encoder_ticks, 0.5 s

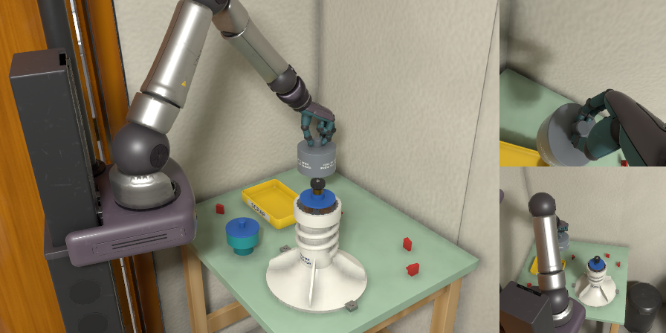R joints -35 40 -3 97 -57 17 78, 563 272 863, -1 -2 -100, 100 9 -1, 19, tips 15 28 124, 24 62 125, 6 63 125, -11 43 56, -22 42 51. Torso joints 646. Base. Camera -4 -1044 1577, 24 84 -48, 96 -29 -4
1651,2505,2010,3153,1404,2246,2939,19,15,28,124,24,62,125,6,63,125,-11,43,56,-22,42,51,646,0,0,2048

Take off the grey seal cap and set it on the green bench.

1625,2764,2005,2911,1376,2208,2951,4,18,57,112,21,48,120,5,47,117,-11,43,56,-22,42,51,647,0,0,2048
